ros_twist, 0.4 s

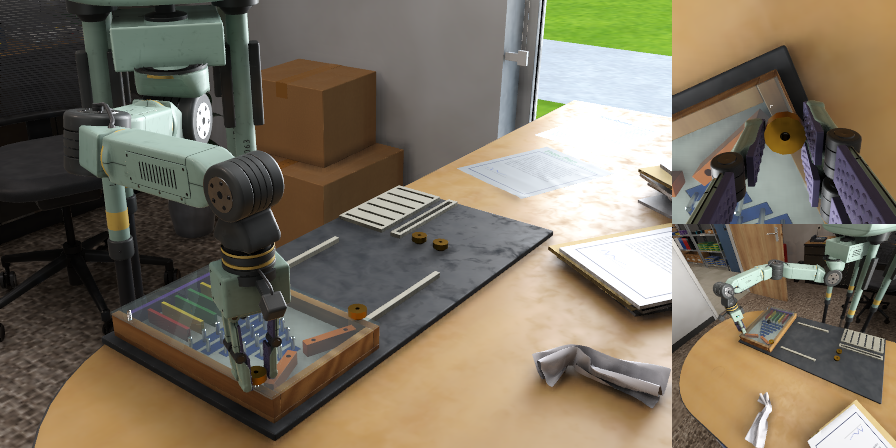R 870 67 79, -1 0 -100, 25 -97 0, 25. Base. Camera 1732 -3 668, -89 18 -42, 21 98 -1

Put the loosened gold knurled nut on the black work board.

twist: {linear: {x: -0.001, y: 0.002, z: 0.000}, angular: {x: 0.01, y: -0.01, z: 2.08}}
gripper: {position: 0.020}
cmd_vel: {linear: {x: 0.000, y: 0.000}, angular: {z: 0.000}}
